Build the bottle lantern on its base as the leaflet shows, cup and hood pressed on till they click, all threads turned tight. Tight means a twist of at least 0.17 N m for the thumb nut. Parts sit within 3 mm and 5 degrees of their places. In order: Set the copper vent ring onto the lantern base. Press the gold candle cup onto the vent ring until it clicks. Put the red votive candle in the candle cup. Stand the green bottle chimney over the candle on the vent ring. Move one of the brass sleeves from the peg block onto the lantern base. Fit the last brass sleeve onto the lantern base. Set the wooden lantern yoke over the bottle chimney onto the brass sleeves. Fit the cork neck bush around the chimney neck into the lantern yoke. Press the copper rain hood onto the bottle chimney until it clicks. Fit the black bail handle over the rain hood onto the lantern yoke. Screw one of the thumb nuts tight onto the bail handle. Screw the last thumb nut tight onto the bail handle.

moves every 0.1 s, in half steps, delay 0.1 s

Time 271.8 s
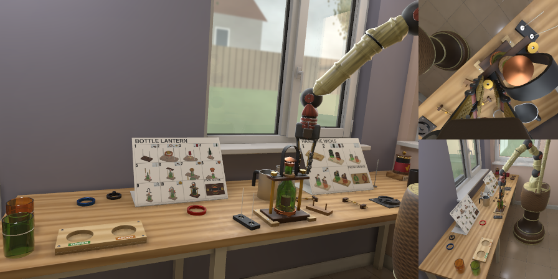C509 R599568534500600500408500539023e668430495

R505496498497616501500
R504496497498618499500
R504496497498610499510
R503496499500570500506
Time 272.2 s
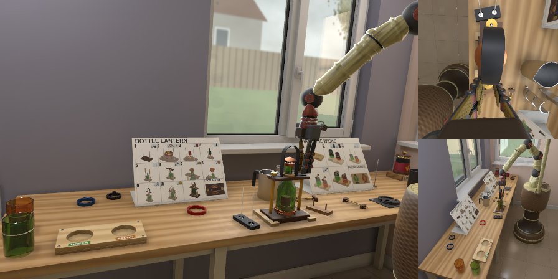C509 R599568534500600500467500594023e668430495

hold
hold
hold
hold
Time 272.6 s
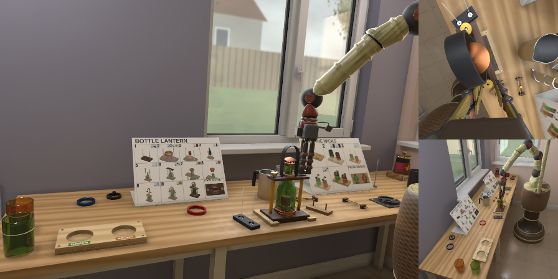C509 R599568534500600501497499600033e668430495

R503496499500490500500
R504496497500454500500
R504496497500414500500
R503498499500392500500
